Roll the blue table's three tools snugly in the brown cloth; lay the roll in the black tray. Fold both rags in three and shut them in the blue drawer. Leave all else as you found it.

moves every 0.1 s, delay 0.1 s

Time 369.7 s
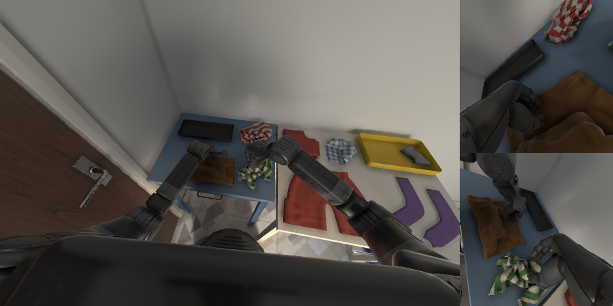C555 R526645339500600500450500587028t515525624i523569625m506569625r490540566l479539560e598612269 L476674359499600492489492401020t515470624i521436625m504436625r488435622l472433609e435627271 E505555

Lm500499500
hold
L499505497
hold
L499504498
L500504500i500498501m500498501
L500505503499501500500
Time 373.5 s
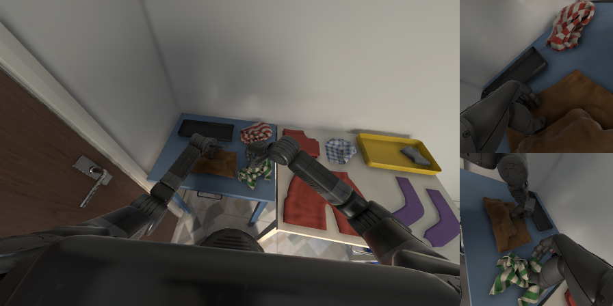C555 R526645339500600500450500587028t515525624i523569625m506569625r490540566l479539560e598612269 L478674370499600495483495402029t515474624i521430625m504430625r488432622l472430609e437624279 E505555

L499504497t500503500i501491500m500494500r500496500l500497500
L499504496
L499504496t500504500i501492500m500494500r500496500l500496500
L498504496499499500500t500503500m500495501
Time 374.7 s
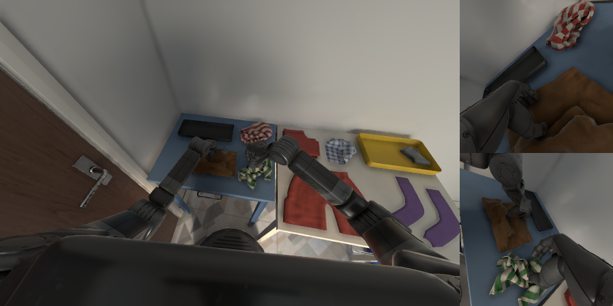C555 R526645339500600500450500587028t515525624i523569625m506569625r490540566l479539560e598612269 L478674367499600497485497401055t515487624i521417626m504418625r488420622l472419609e436626275 E505555

L498505496t500506500i500494499m500493500r500497500l501497500
L498505496l501498500
L498504496t500505500i500495500m500493501r500496500
L498504496i500496500m500494501r500497500l500499500
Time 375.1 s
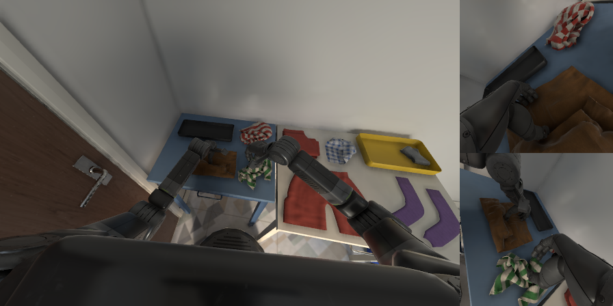C555 R526645339500600500450500587028t515525624i523569625m506569625r490540566l479539560e598612269 L477674366500600498486498401065t515493624i521412625m504414624r488417622l473414609e436626274 E505555

L499504496498499501500t500504500i500496500m500492501r500496500l500498500
L499505496
L499505496499499500500t500505500i500496500m500492501r500497500l500495499
Lt499502500
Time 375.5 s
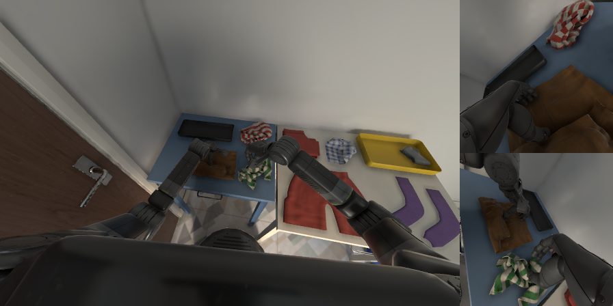C555 R526645339500600500450500587028t515525624i523569625m506569625r490540566l479539560e598612269 L477674365499600498486498401073t515497624i521408625m504410625r488412622l473412609e436627273 E505555

L498504496t499503500i500496500m500491501r500496500l500496499
L498504496i500498500r500497500
L498505496498499501500t500504499i500501500m500491501r500496500l500498499
L499505496m500492501
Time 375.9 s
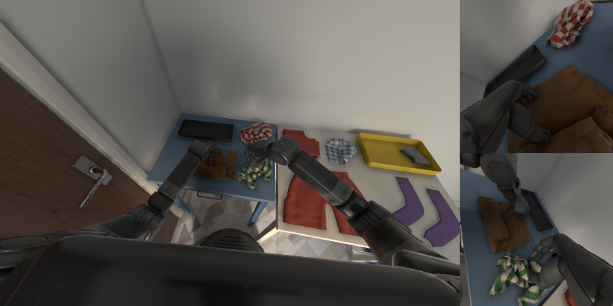C555 R526645339500600500450500587028t515525624i523569625m506569625r490540566l479539560e598612269 L477674364500600499487499401080t515500624i521404625m504406625r487408622l472407608e435627272 E505555

Li500502500
Lm500494501
Lt500501500m500496501
Lt500500501
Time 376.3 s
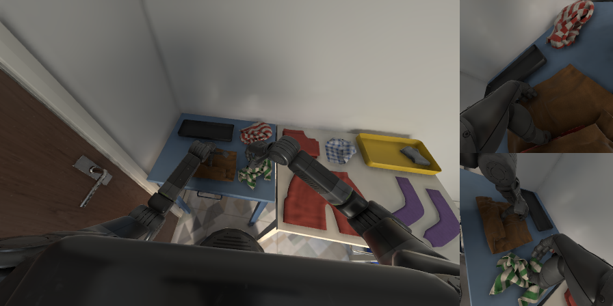C555 R526645339500600500450500587028t515525624i523569625m506569625r490540566l479539560e598612269 L477674364499600499488499401082t515502624i521407625m504404625r487406622l473409608e436627272 E505555

Lm500497501
hold
Lt500499500m500498501
Lt500498500
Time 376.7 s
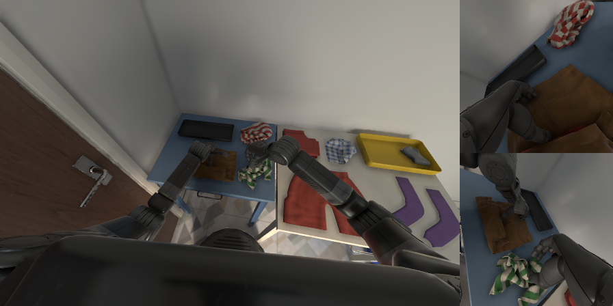C555 R526645339500600500450500587028t515525624i523569625m506569625r490540566l479539560e598612269 L477674364499600499488499401082t515502625i521407625m504404625r487406622l473409608e436627271 E505555

Lm500499501
L500499500500500500500t500498500i500501500m500501501r500501500
L499498501499500500500t500497500i500503500m500501500r500505500l499501501
L499495502497501500500t500492501i500506501m500503500e494496508
L497488503497505500500t500501500i500500501r500499500l500497499e488493512
